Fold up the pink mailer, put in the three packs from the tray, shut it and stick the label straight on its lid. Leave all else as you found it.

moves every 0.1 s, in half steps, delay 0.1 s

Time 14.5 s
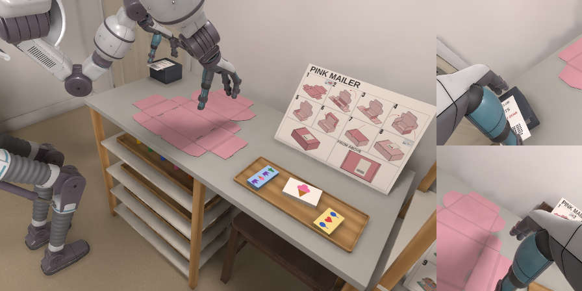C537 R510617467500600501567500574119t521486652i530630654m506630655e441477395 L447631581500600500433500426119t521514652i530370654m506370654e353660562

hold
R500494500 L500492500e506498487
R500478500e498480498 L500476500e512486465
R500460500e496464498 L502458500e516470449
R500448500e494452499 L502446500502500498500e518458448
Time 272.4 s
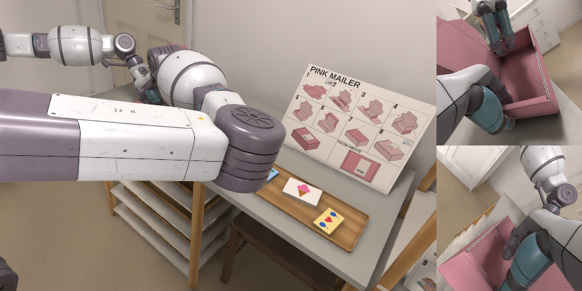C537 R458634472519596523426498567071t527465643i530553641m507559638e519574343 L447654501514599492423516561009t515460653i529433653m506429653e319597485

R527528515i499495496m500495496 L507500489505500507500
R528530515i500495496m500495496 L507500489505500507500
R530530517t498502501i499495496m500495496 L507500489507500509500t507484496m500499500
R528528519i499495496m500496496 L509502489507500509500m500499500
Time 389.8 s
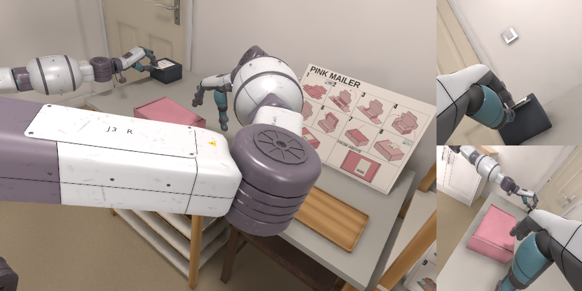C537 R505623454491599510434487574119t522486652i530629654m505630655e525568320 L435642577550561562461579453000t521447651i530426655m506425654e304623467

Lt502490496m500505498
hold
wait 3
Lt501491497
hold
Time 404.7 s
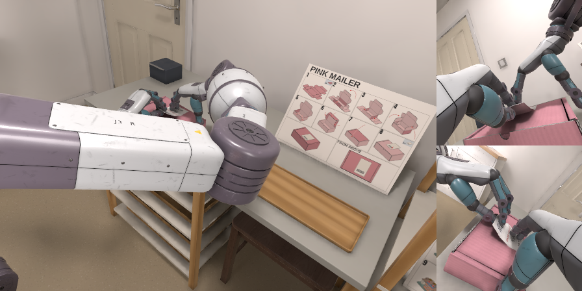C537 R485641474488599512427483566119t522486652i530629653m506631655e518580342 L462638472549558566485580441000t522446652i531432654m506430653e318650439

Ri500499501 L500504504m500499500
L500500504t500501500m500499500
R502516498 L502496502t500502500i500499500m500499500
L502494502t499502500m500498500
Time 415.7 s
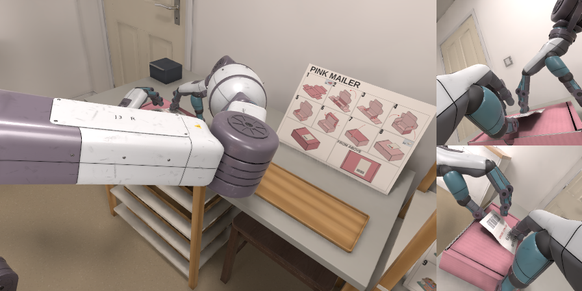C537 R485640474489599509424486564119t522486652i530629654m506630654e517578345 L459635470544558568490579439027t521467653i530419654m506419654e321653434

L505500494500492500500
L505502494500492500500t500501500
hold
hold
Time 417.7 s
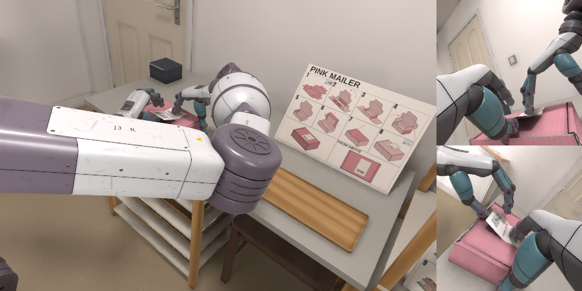C537 R488641470487598513424482563119t522486652i530629654m506631654e518581339 L460635468539559571495579438028t522467653i530419654m506419654e327655430

Rm499497502 L505500507478500520500
L505500509473500521500t499500501
L505500509471500523500e540494504
Rm498496502 L507502509471500523500e544492507
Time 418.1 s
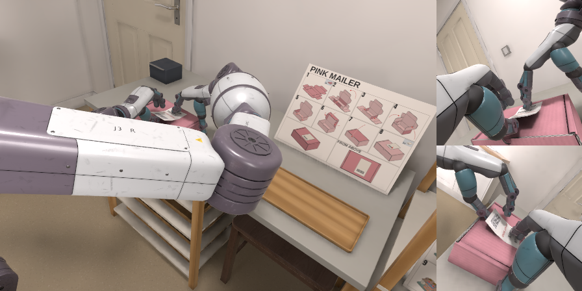C537 R488641470487598513424482563119t522486652i530629654m506631655e518582339 L460635469531572562486568428029t522468653i530419654m506419654e332654431

L507502509473500523500t500499500e547490507
L505504509473500523500t500498499e550492506
Rm499496501 L505502509473500523500t500497499e551490508
L505504507471500523500t500498500e552488506
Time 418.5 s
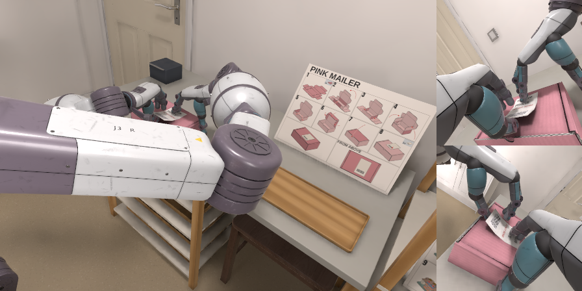C537 R488641470487598513424482563119t522486652i530629654m506631655e518581339 L461636469518587547476550417028t521467653i530419654m506419654e341653432

L505502507474500519500
L506502505478500518500
L504502504t500499500
L504500502496500504500
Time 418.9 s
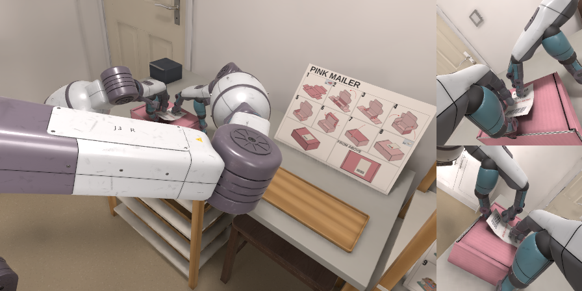C537 R488641471487598513424482563119t522486652i530629654m506631654e518581339 L461637469505595530470530409026t521465653i530419654m506419654e350650433

L500504502
hold
hold
Rm500495502
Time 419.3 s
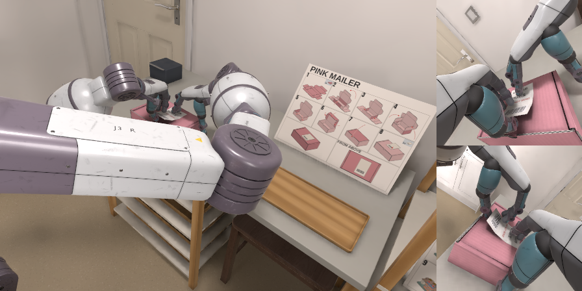C537 R488641470487598513424482563119t522486652i530629654m505631654e518581339 L461637469503596528470528409025t521465653i530419654m506419654e352650433

L502504504
L503504506
hold
hold
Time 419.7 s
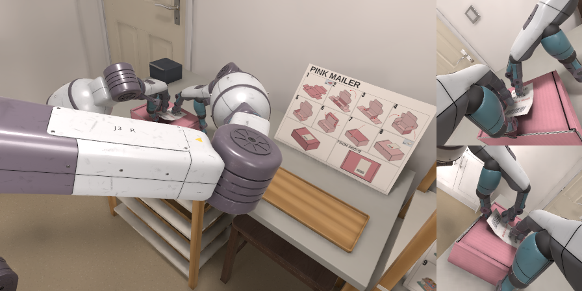C537 R488641471487598513424482563119t522486652i530629654m506631654e518581339 L461637470503596528470528409025t521465653i530419654m506419654e352650433

hold
L498502500
L494500495
Rm499494502 L493500493
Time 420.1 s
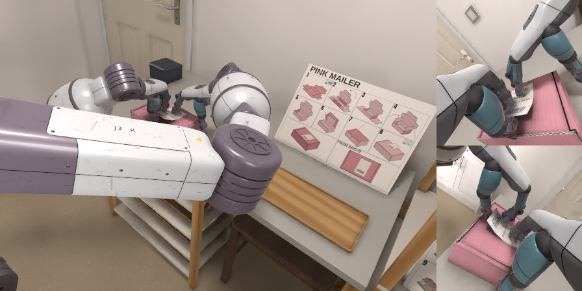C537 R488641471487598513424482563119t522486652i530629654m506631654e518581339 L461637470503596528470528409025t521465653i530419654m506419654e352650433

L495500493
L495500493
L494500495
L498502498
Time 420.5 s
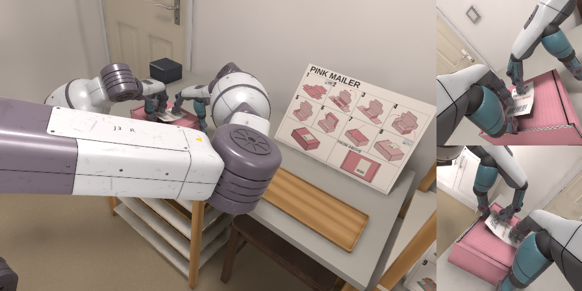C537 R488641471487598513424482563119t522486652i530629654m506631654e518581339 L460637468503596528470528409025t521465653i530419654m506419654e351651432

hold
Rm500494501 L502502502
hold
hold
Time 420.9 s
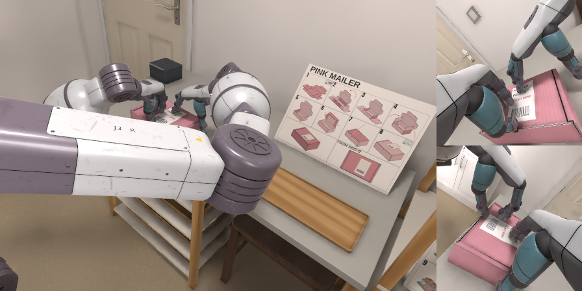C537 R488641471487598513424482563119t522486652i530629654m506631654e518581339 L459637467503596528470528409025t521465653i530419654m506419654e350651432

Rm500494502
L502500500
R500512500 L496482496
R498502500 L489460491e511490513
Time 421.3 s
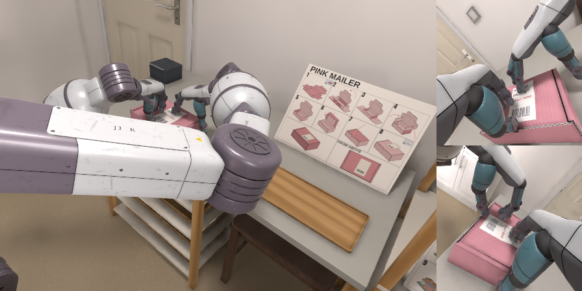C537 R488641471487598513424482563119t522486652i530629654m506631654e518581339 L459637467503596528470528409025t521465653i530419654m506419654e350651432

R498494500 L476448495501508494500e488490521
R500488500 L465450506501516488500
R508488481e509480487 L456466519500524482500
R515494455m500501500e514484461 L453480527500528480500
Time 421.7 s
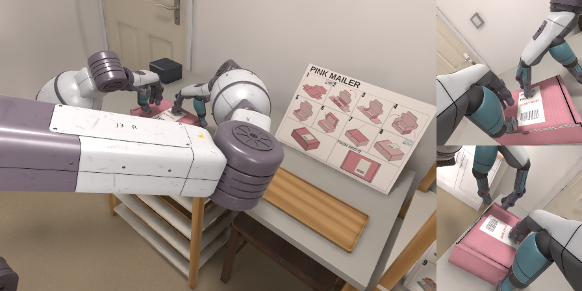C537 R488640470489599510424485563119t522486652i530629654m506626656e519580340 L455628467509595529466530411025t521465653i530419654m506419654e347650435

R517508458m500504499 L455488529500528478500
R508518479m500505499 L457488527501528476500
R502522498 L454490531501528476500
R500518502m500502499 L450490537503528476500
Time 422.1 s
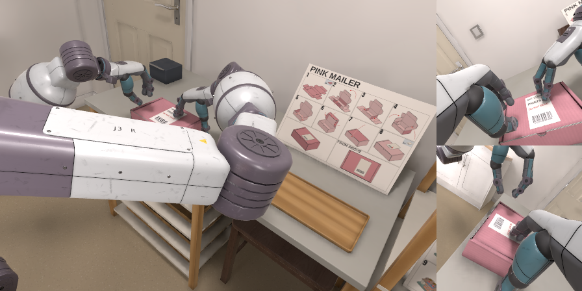C537 R490641463489599510424486564119t522486652i530629654m505629655e520578334 L447624472528593526454536419025t521465653i530419654m506419654e325650438

R498518502 L445490544503528476500e355468516
L440490554503528476500
R498504502m500501501 L432488567502520478500
R496490504 L427488574504512480500
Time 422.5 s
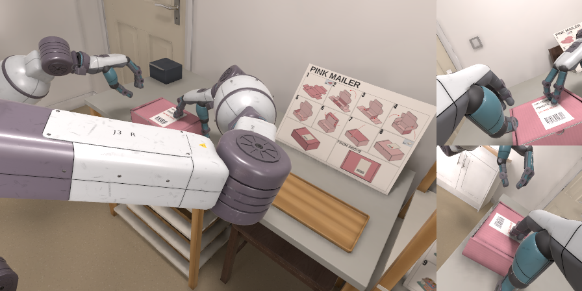C537 R490641463488599511424484563119t522486652i530629654m506630653e520580333 L437620480547586520445546430025t521465653i530419654m506419654e297644442

R471486527e496484532 L427488578506508485500
R440488554e488488557 L429488577506506487500
R440504548e486498553 L434488571505502489500
R471518523 L443494562505502489500
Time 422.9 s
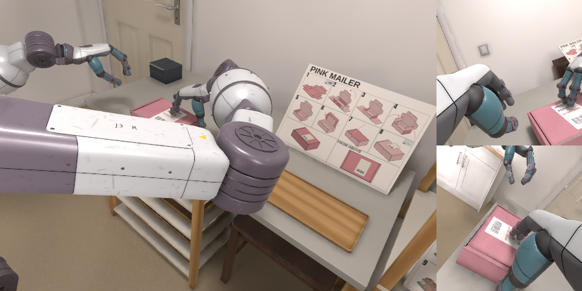C537 R485639468489599510424485564119t522486652i530629654m506631655e519578339 L423617495558580519446555436025t521465653i530419654m506419654e273633443

R500522502m500499500 L466496538
R504518496
hold
Rm500496501
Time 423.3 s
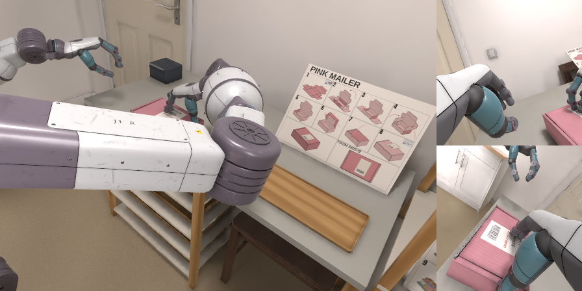C537 R481641471489599510424485563119t522486652i530629654m506633654e518580341 L415615504562576520448559438025t521465653i530419654m506419654e264626443

R502502500
R500488496m500495502
R477484469m500495502
R451488438m500498501e518482448
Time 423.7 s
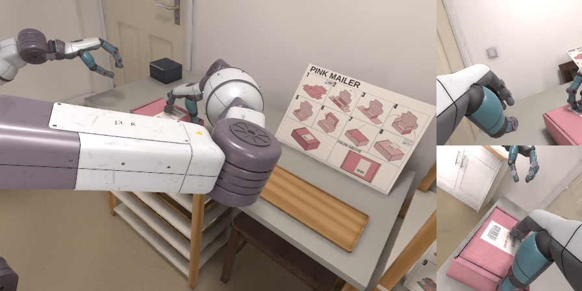C537 R481641471489599510424485563119t522486652i530629654m506631654e518579341 L415616504562576520448559438025t521465653i530419654m506419654e264627442

R452504440m500501500e513492453
R477516471m500502499e504502478
R496524496
R502520504
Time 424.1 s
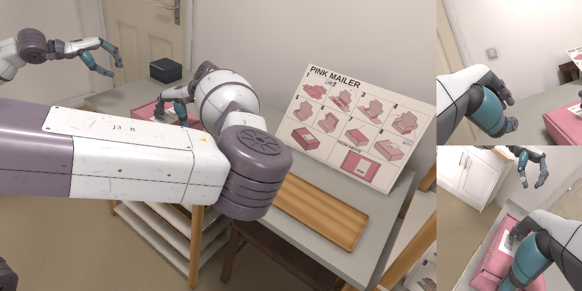C537 R473641461490599509424486564119t522486652i530629654m506629655e521578333 L415615503562576520448559438025t521465653i530419654m506419654e264627442

R502518502
R500516500
hold
hold
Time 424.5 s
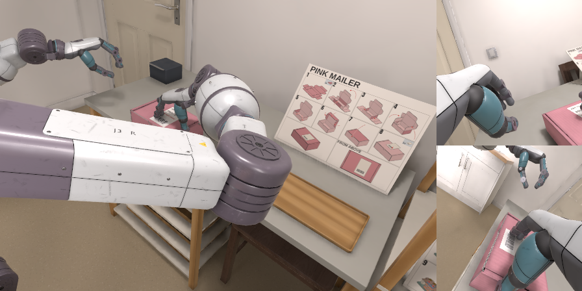C537 R473642462488599511424484563119t522486652i530629654m506631653e520579332 L415616503562576520448559438025t521465653i530419654m506419654e264627442

R500498502m499500502
R502484500
R517482488
R531490475m500499500
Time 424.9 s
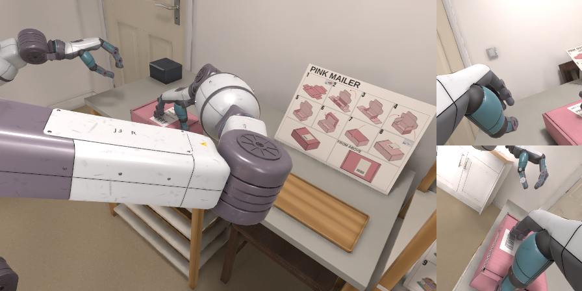C537 R473641462489599510424485563119t522486652i530629654m506631655e521579332 L415616504562576520448559438025t521465653i530419654m506419654e264627442

R525508477e504498480
R511520491m500500499e501500494
R500522500
R500518502
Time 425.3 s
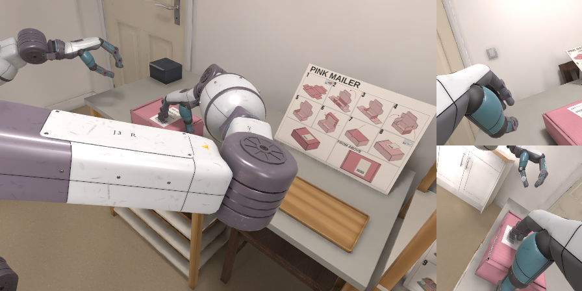C537 R478641458489599509424486564119t522486652i530629654m505630655e521578329 L415616504562576520448559438025t521465653i530419654m506419654e264627442

hold
Rm500500501
R500498502
R502486500
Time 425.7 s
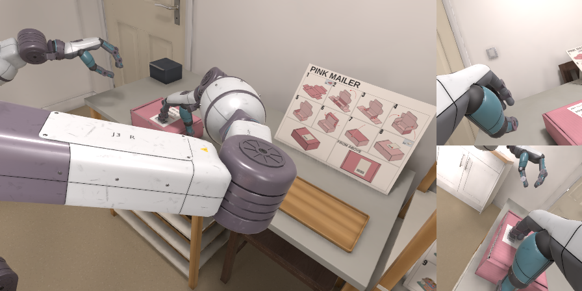C537 R478642458488599511424484563119t522486652i530629654m506631654e521579328 L415616503562576520448559438025t521465653i530419654m506419654e264627442

R515482488
R531490473
R527506475
R513520489
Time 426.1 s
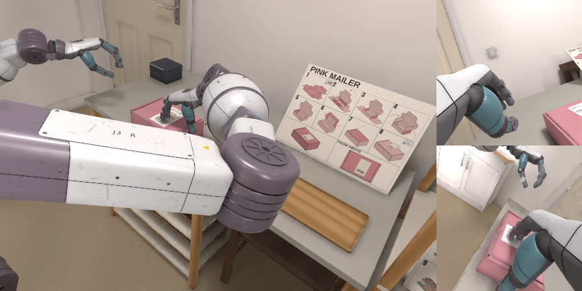C537 R480640457489599509424486563119t522486652i530629654m506630655e522577326 L415616504562576520448559438025t521465653i530419654m506419654e264627442

R500522500
R500518502e500500502
hold
R500514500
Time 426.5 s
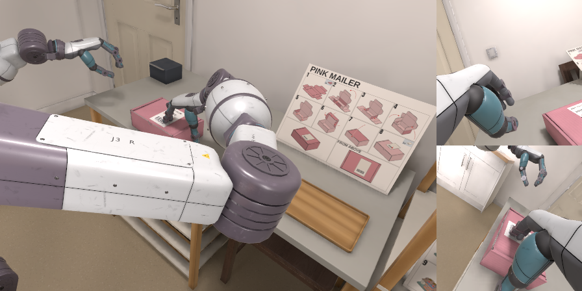C537 R482642454489599511424484563119t522486652i530629654m506630654e522579324 L415616504562576520448559438025t521465653i530419654m506419654e264627442

R500498502m499500501
R500480502
R506456497
R513440489498502498500
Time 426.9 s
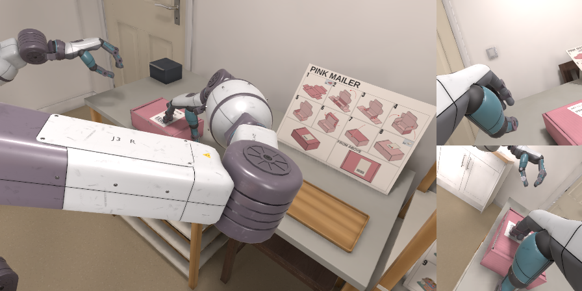C537 R483641454489599510424485563119t522486652i530629654m505631655e522578324 L415616504562576520448559438025t521465653i530419654m506419654e264627442

R511456489
R507482495
hold
hold
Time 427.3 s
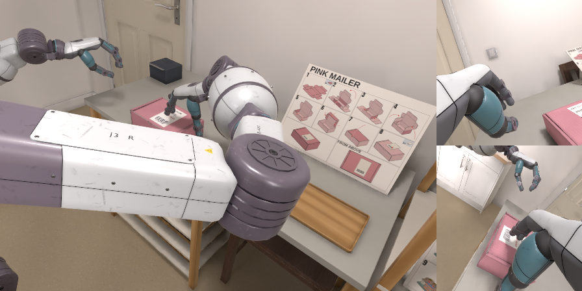C537 R484632452490599510425486564119t522486652i530629654m505631655e523574322 L415616503562576520448559438025t521465653i530419654m506419654e264627442

R513488489498504500500e506484487 Lt500503500i500498500m500498500
R531472473498508498500e509474469 Lt500506500i500494500m500494500
R547456461498510498500e511466453 Lt500509500i500491500m500491500
R553452458498512498500 Lt500510500i500490500m500490500
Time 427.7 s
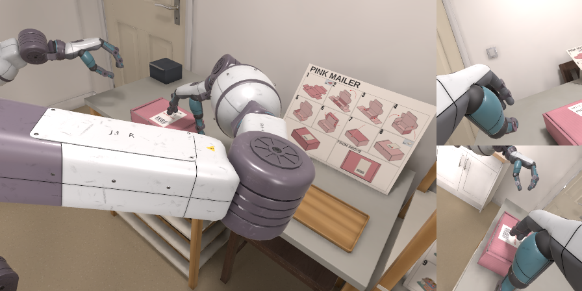C537 R487630450491599509426487566119t522486652i530629654m505631655e524571319 L415616504562576520448559438030t521467653i530417654m506417654e264627443

R557450456496514498500
R555452458496514498500
R548456463496512498500
R540466468496510498500
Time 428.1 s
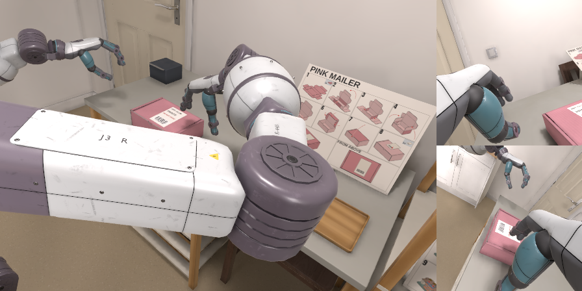C537 R499620441493599508433489573119t522486652i530629654m505631655e526565308 L415616504562576520448559438049t521477653i530407654m506407654e264627443

R524478481
hold
hold
hold
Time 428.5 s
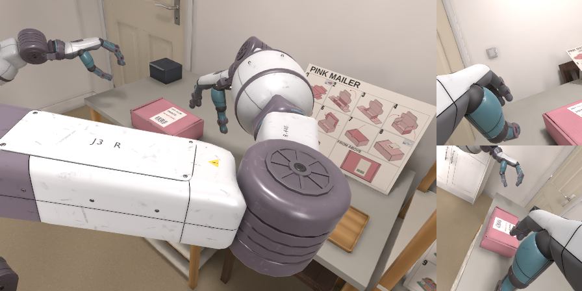C537 R504615437494600507436491576119t522486652i530629654m505631655e526563303 L415616504562576520448559438049t521477653i530407654m506407654e264627443

hold
hold
L498498498
L498498498
hold
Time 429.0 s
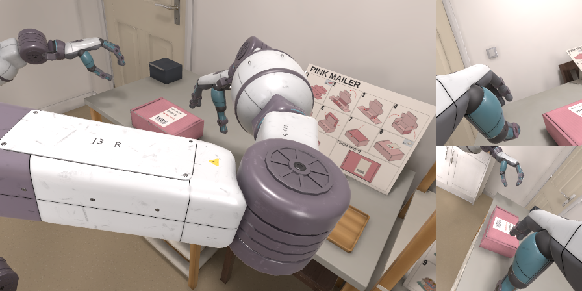C537 R504615437495600507436491576119t522486652i530629654m505631655e526563303 L415616504562576520448559438049t521477653i530407654m506407654e264627443

hold
hold
hold
hold
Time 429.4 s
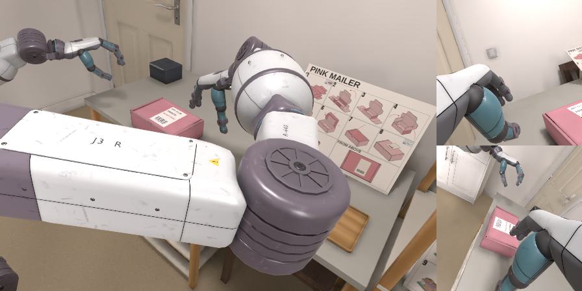C537 R504615437495600507436491576119t522486652i530629654m505631655e526563304 L415616503562576520448559438049t521477653i530407654m506407654e264627442

hold
hold
hold
hold
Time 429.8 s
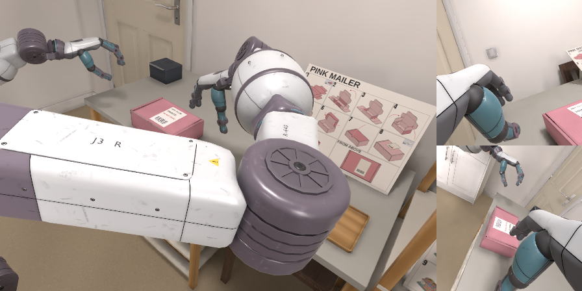C537 R504615437495600507436491576119t522486652i530629654m505631655e526563304 L415616503562576520448559438049t521477653i530407654m506407654e264627442

done
